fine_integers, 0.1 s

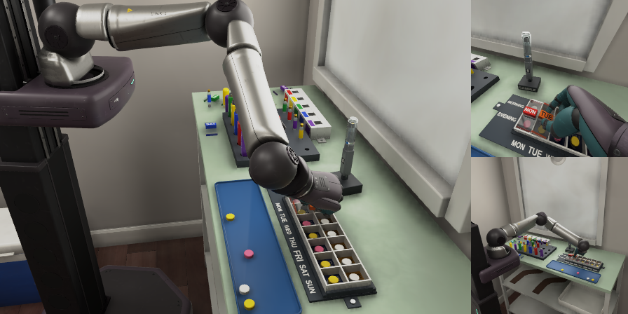R 597 -165 49, -9 49 -86, 98 21 2, 4, tips 16 34 124, 16 60 125, 7 45 63, -10 43 56, -22 42 51. Base. Camera 493 -868 571, -7 86 -51, 100 8 -1
59657,-16525,4936,-16906,-21085,-4748,381,1556,3397,12403,1556,6045,12487,669,4511,6257,-980,4305,5611,-2196,4212,5094,0,0,0

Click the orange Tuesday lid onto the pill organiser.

59639,-16086,4455,-17874,-22335,-3370,0,1585,4139,12197,1699,5226,12264,665,4512,6247,-1000,4246,5595,-2129,4134,5160,-3,0,-1
